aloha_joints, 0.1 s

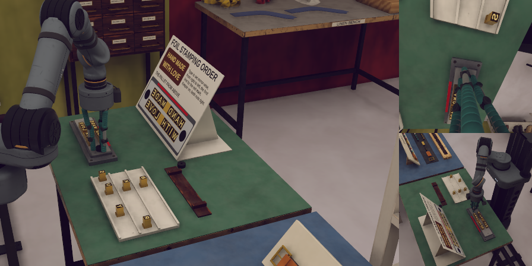R joints 40 -95 40 99 -13 49 79, 401 218 34, -1 -1 -100, -60 -80 1, 24. Torso joints 737. Base. Camera 80 -1230 853, 37 80 -47, 91 -40 2
[0.703, -1.665, 0.701, 1.721, -0.219, 0.851, 1.374, 0.18, 0.737, 0.000, 0.000, 0.000]

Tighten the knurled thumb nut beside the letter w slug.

[0.733, -1.695, 0.709, 1.704, -0.227, 0.857, 1.893, 0.13, 0.737, 0.000, 0.000, 0.000]
